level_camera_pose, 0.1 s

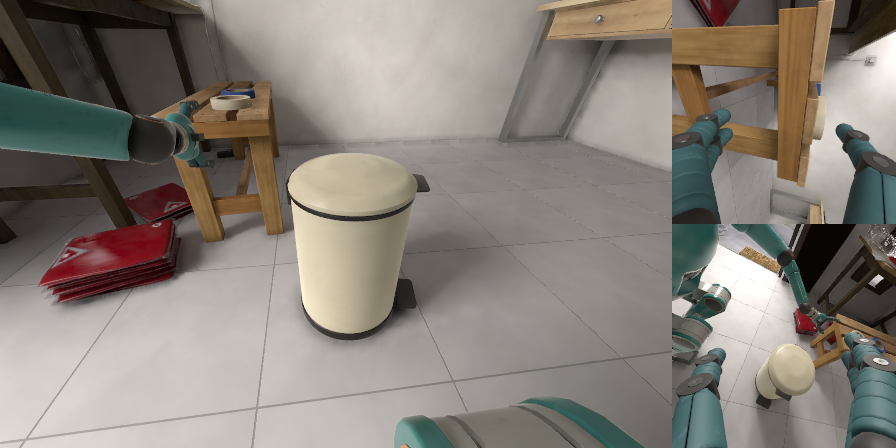R 207 -178 299, -83 55 -3, -31 -41 86, 126, tips 0 -75 146, 12 74 147, -12 74 147. L -331 166 627, -14 22 96, -2 -97 22, 116, tips 0 68 146, 12 -66 147, -12 -66 146. Camera 560, 0 56 83, 100 0 0
R552456325417555497469459586126t500500500i500500500m500500500 L417541407486522596498403522116t500500500i500500500m500500500

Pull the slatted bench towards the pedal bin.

L416544409487523596498403523116i500501500
